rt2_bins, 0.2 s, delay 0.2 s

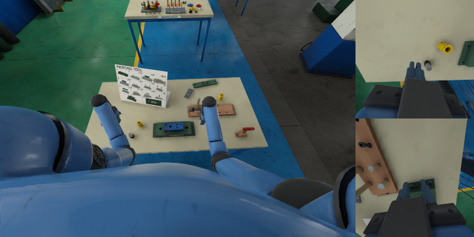R 509 -100 104, 0 0 -100, -98 -18 0, 32. L 395 479 145, 0 0 -100, -2 -100 0, 5. Base. Camera 94 10 875, 46 8 -88, 16 -99 0

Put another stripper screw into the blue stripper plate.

0 152 111 126 128 127 203 169 128 128 128 128 128 128 235 128 128 128
